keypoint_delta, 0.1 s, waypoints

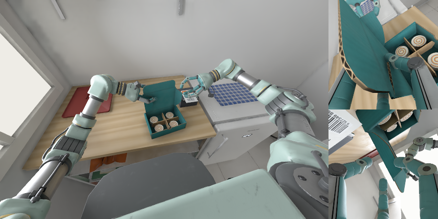R 113 384 472, -87 46 -19, -29 -77 -56, 46, tips 0 -31 147, 26 15 146, -27 16 146. L -50 385 428, 87 46 16, 18 1 -98, 1, tips 0 10 145, 6 -6 144, -7 -5 144. Base. Head -15 48. Camera 1399, 0 75 67, 100 0 0

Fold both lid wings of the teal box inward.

R500500500501504503499497497t500500500i500500500m500500500 L500500500499500504501500496t500490495i491508493m510506494 B500500500 E501500
